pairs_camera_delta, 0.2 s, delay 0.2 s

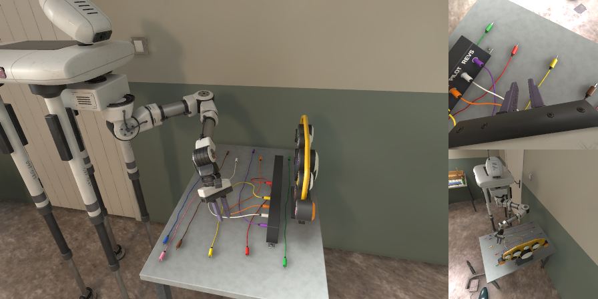R -1 236 952, 31 95 7, -83 31 -47, 22. Base. Camera 1517, -3 -86 -50

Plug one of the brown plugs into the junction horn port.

position x=-53 y=+15 z=-9 rotation rx=+0.6 ry=+15.2 rz=+8.6
